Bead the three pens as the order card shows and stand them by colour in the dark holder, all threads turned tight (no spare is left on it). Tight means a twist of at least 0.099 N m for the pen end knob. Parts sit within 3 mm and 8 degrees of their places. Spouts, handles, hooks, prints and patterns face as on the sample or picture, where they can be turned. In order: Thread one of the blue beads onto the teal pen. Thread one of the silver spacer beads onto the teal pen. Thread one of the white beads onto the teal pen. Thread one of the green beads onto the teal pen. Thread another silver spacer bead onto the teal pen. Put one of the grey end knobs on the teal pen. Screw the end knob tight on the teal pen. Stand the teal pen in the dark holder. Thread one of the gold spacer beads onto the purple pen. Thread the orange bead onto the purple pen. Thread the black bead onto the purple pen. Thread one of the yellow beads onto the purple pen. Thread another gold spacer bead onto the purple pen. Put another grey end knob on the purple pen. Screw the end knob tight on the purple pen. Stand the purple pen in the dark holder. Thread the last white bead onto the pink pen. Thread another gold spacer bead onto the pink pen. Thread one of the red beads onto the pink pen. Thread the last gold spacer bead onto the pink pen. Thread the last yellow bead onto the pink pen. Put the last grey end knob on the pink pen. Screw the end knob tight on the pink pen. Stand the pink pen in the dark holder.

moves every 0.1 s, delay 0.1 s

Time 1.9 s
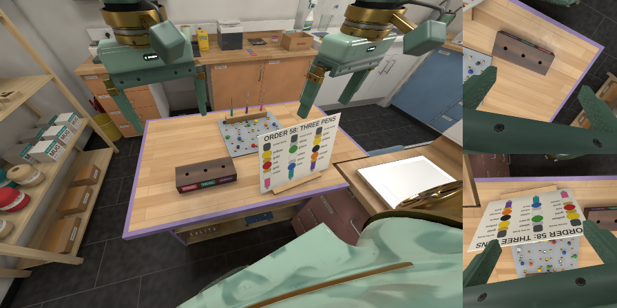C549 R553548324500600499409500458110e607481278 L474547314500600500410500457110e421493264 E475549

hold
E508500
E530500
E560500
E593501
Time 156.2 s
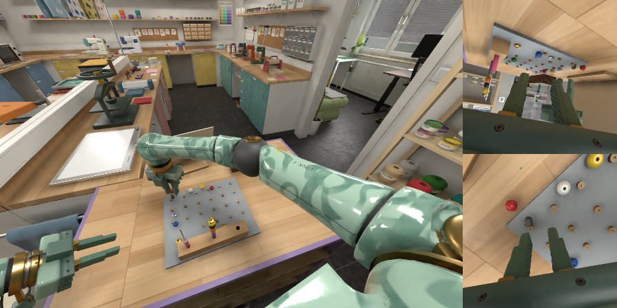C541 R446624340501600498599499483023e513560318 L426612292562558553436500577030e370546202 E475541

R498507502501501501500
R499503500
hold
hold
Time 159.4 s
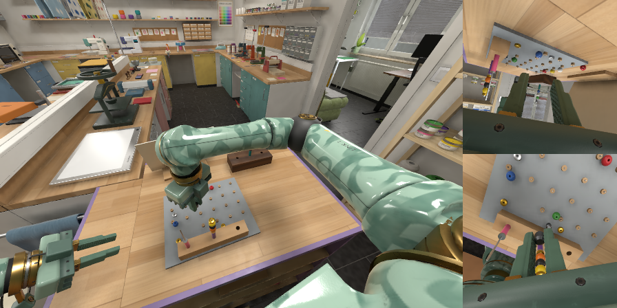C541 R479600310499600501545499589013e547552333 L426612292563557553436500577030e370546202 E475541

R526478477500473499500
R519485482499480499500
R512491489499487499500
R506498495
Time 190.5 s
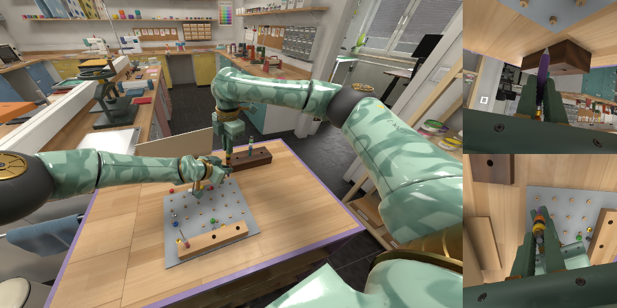C541 R499587356499600500552500415013e568535333 L501611359558558558430499571010e431538281 E475541

R501498499500553499500
R501498499500553499500
R501498499500553499500
R500498499500553500500
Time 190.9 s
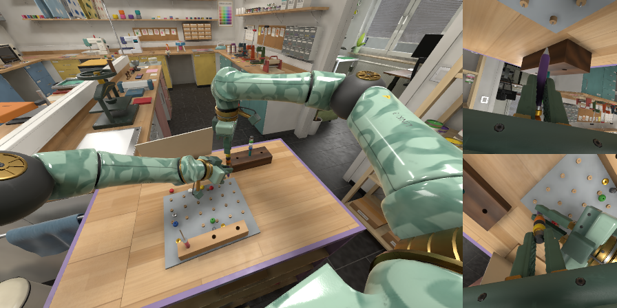C541 R499587356500600500474500404013e568529333 L501611359558557558430499571010e431538281 E475541

R500498499499553500500
R500498499499553500500
R500498498500553500500
R500498498500553500500
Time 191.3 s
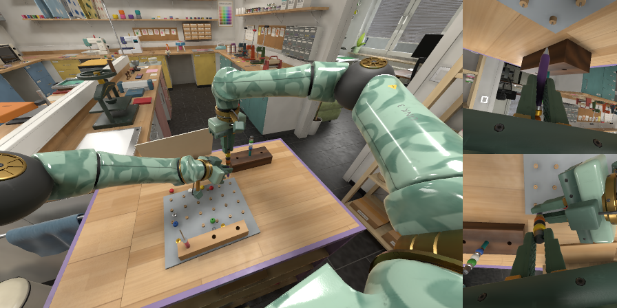C541 R499587357499600500412500452013e567524332 L501611359558557558430499571010e430538281 E475541

R500498498499553500500
R499498498499553500500
R499498498499553500500
R499498498499553500500
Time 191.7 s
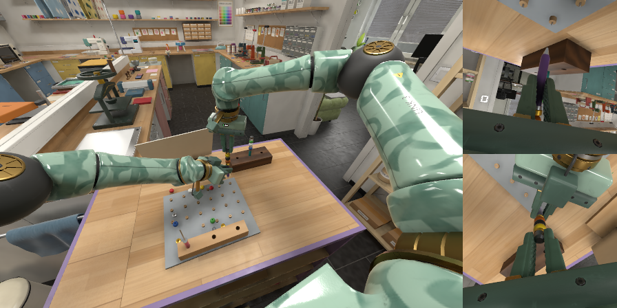C541 R500587357500600500405500530013e566517330 L500611359558557558430499571010e430539281 E475541

R499498498500553500500
R499498498500549500500
R499498498500531501500
hold
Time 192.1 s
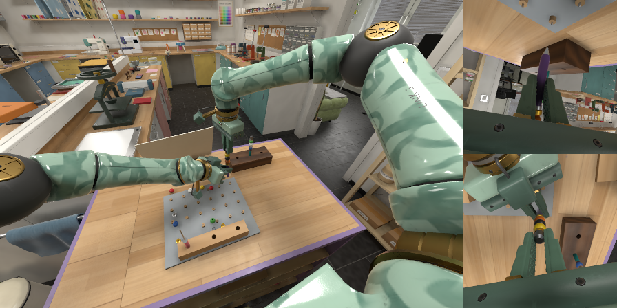C541 R500587357501600500450500586013e563511328 L500611359558557558429499571010e429539281 E475541

hold
hold
R499498499500500500510
R499498499500500500508
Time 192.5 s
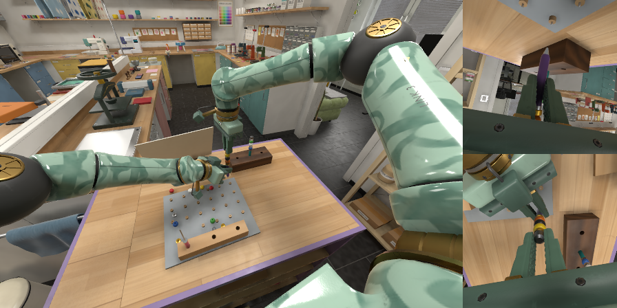C541 R500587357500600500454500589015e563510328 L500611359558557558429499571010e430539281 E475541

R500499499500495500500
R500500499500477500500
R500500499500458500500
R500500499500448500500
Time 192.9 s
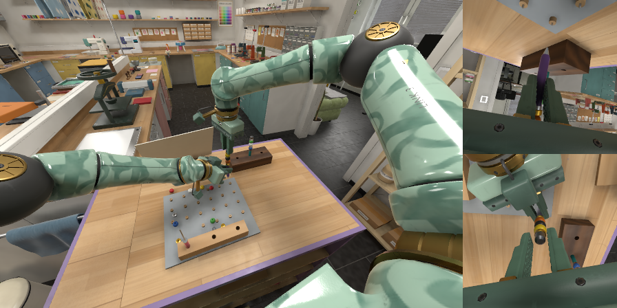C541 R499586356500600500435500576021e563511328 L501611359558557558429499571010e430539281 E475541

R501500499500446500500
R501500500500447500500
R500500500500447500500
R500500500500447500500e504513503
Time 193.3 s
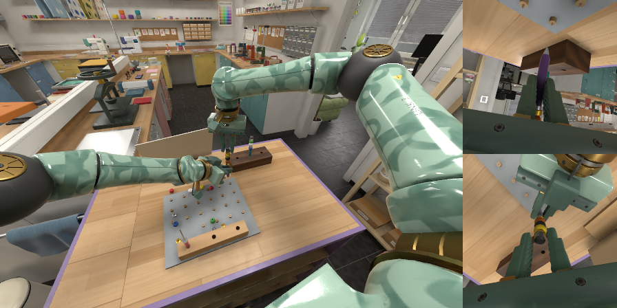C541 R499586356500600500400500505021e566518330 L501611359558557558429499571010e430539281 E475541

R501500499500446500500
R501499499500446500500
R500500499501447500500
R500500500501447500500
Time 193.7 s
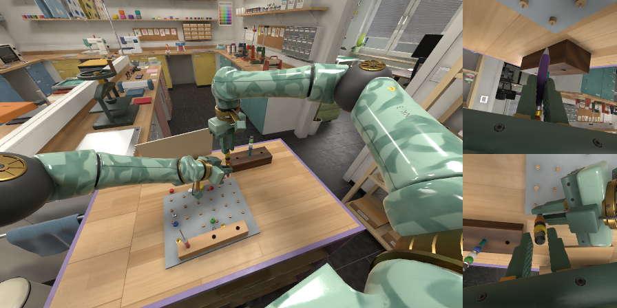C541 R500586357500600500427500431021e567525332 L500611359558557558429499571010e430539281 E475541

R500500499500447500500
R500499499500447500500
R500499500501447500500
R501500500501447500500
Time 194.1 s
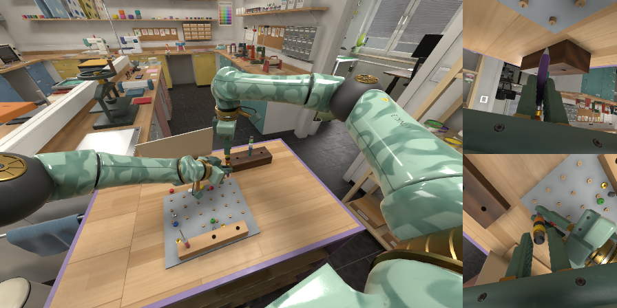C541 R499586356500600500499500400021e568531333 L500611359558557558429499571010e430539281 E475541

R501500499500446500500
R500500499500446500500
R500500499500446500500
R500500499501447500500
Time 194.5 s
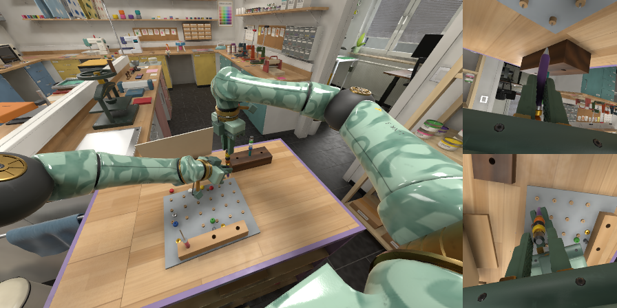C541 R499587356500600499571500430021e568537333 L500611359558557558429499571010e430539281 E475541

R500500499501446500500
R500500500500447500500
R500499500500447500500
R500499499501447500500
